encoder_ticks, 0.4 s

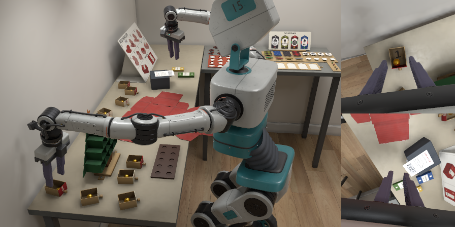R joints 128 34 -110 75 103 -106 -45, 526 -305 1017, 7 -27 -96, 98 -16 12, 26. L joints 112 61 -113 44 102 -85 -9, 530 622 871, 17 2 -98, 16 -99 1, 56. Torso joints 218. Base. Camera -279 1205 1649, 42 -75 -50, -88 -47 -3
3502,2439,796,2903,3221,837,1532,26,3320,2738,758,2547,3211,1083,1940,56,218,0,0,2048

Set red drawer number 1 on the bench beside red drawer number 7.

3502,2439,796,2903,3221,837,1531,26,3291,2744,763,2555,3213,1110,1945,56,218,0,0,2048
